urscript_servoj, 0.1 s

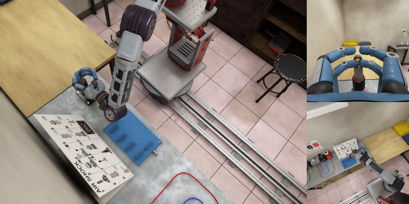R joints -22 86 59 106 -107 57, 730 8 1039, -1 -100 10, -100 0 -1, 6, tips 18 -11 130, 18 11 130, -18 11 130, -18 -11 130. Torso joints 627. Base. Camera 917 601 1907, -34 -27 -90, -70 71 6
servoj([-0.3923, 1.4925, 1.0376, 1.8477, -1.8762, 0.9945])
rq_move(242)
set_thumb([0.018, -0.011, 0.130])
set_index([0.018, 0.011, 0.130])
set_middle([-0.018, 0.011, 0.130])
set_ring([-0.018, -0.011, 0.130])
set_torso([0.627])
set_base([0.000, 0.000, 0.0000])

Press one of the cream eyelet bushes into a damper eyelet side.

servoj([-0.3794, 1.4855, 1.0566, 1.8404, -1.8660, 1.0044])
rq_move(239)
set_thumb([0.018, -0.012, 0.130])
set_index([0.018, 0.012, 0.131])
set_middle([-0.018, 0.012, 0.131])
set_ring([-0.018, -0.012, 0.131])
set_base([0.000, 0.000, 0.0007])
